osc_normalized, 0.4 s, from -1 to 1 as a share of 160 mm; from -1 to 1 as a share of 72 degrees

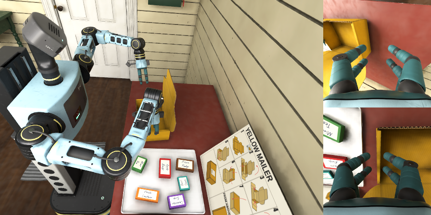R 448 -7 878, 1 0 -100, -14 99 0, 27, tips 18 -22 130, 19 21 130, -19 21 130, -19 -21 130. L 385 345 920, 19 -38 -91, -8 91 -40, 46, tips 18 31 131, 19 -31 131, -19 -31 131, -19 31 131. Base. Camera 442 -581 1594, 5 72 -69, 100 0 8

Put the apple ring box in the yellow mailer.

[0.197, -0.656, 0.050, 0.000, 0.001, 0.402, -0.18, 0.000, -0.077, 0.003, 0.000, 0.077, 0.003, 0.000, 0.076, 0.003, 0.000, -0.080, 0.003, 0.000, -0.004, 0.005, 0.000, 0.000, 0.000, 0.17, 0.000, 0.000, 0.000, 0.000, 0.000, 0.000, 0.000, 0.000, 0.000, 0.000, 0.000, 0.000, 0.000, 0.000, 0.000]
